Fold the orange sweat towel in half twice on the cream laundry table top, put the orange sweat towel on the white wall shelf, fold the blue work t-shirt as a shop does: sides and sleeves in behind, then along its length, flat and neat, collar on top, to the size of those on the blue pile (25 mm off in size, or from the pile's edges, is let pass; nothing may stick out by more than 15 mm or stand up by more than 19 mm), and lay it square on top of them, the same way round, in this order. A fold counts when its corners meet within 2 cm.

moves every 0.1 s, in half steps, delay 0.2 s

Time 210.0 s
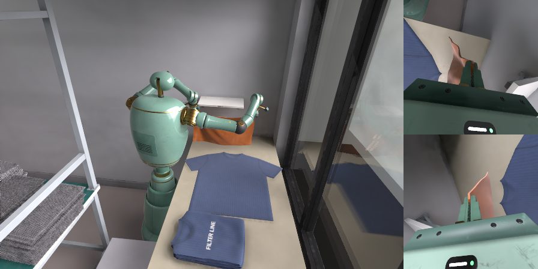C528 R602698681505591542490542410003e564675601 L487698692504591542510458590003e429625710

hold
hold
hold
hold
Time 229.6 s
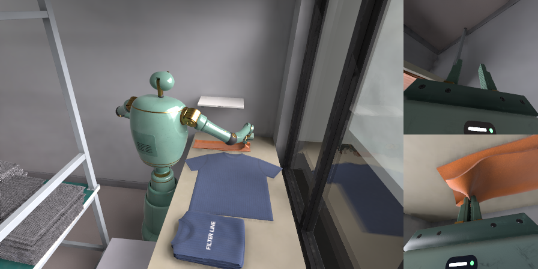C528 R596762698504589546400500510004e552704614 L422766725535591524444500583039e333696715

R506518499
R506520497
R506518497
R504514497
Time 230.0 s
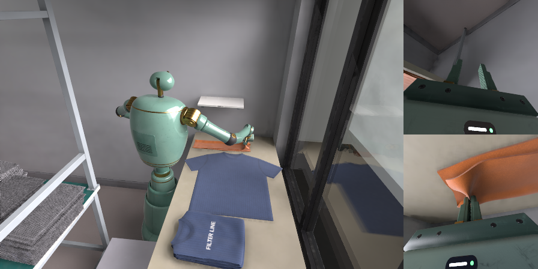C528 R597766698505588547401500510004e551706616 L422766725535591524444500583039e333696715

R504510499
R502508500
hold
hold
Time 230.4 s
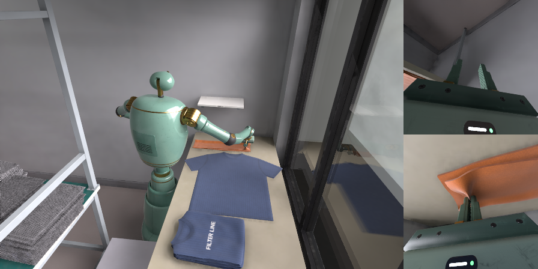C528 R598769698505588547401500511004e550706617 L422766725535591524444500583039e333696715

hold
R500500500
R500502500
hold
R500502500
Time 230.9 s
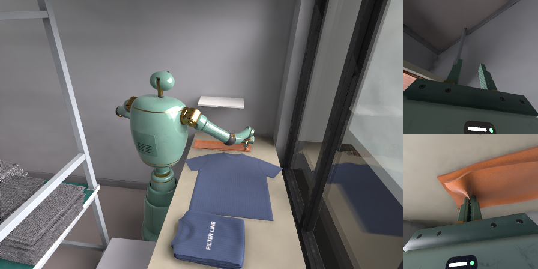C528 R598770698505588547401500511004e550706617 L422766725535591524444500583039e333696715

R502502500500500500510
R504500499
R506500499500500500504
R506500497
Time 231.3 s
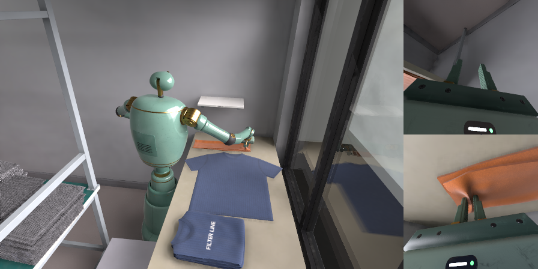C528 R598770698505588547401500511014e550706618 L422766725535591524444500583039e333696715

R506500497500500500505
R506500499
R506502499500500500505
R506502499
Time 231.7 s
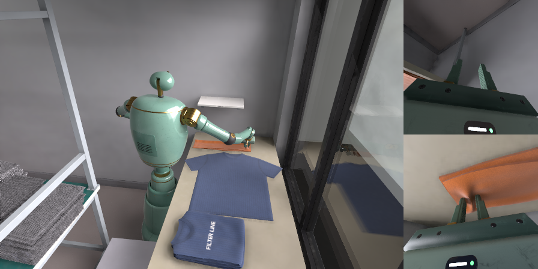C528 R600770698505588547401500510023e550706619 L422766725535591524444500583039e333696715

R506500499500500500505
R506500499
R506502499500502500505
R506502499
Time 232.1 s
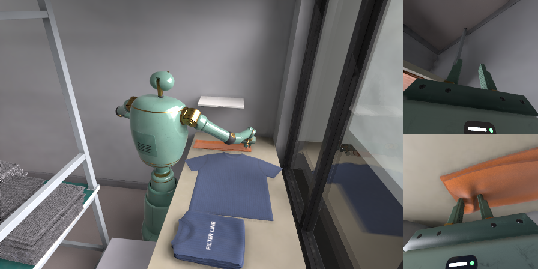C528 R601770697505588547401500511037e550706620 L422766725535591524444500583039e333696715

R506500499500500498504
R508500499
R506502499500500500500
hold
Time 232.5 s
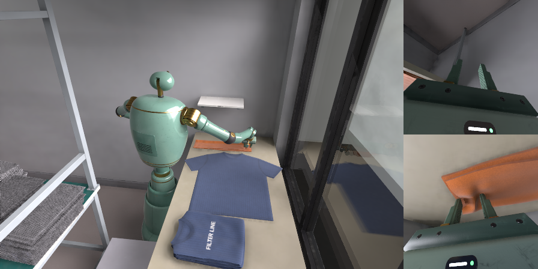C528 R602770697506588547401501511041e551705621 L422766725535591524444500583039e333696715

hold
hold
R500494498
R500486498500500500503
R500482500
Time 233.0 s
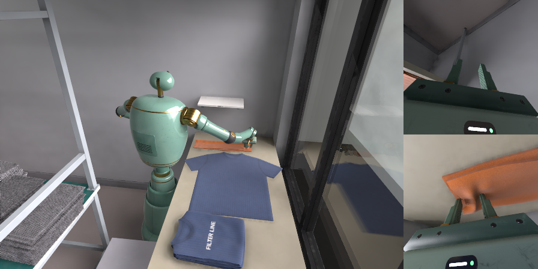C528 R602770697505588547401500511041e551705621 L422766725535591524444500583039e333696715

R500482500
R500482500
R500482500
R498480500
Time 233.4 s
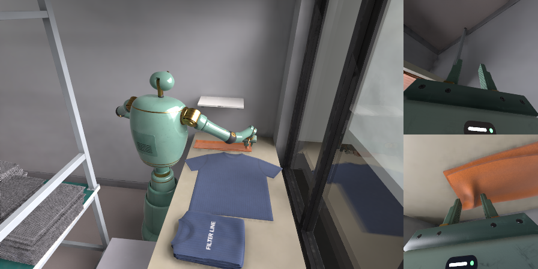C528 R603766697505588547401500511044e552704619 L422766725535591524444500583039e333696715

R498482500
R500490498500498500500
hold
hold
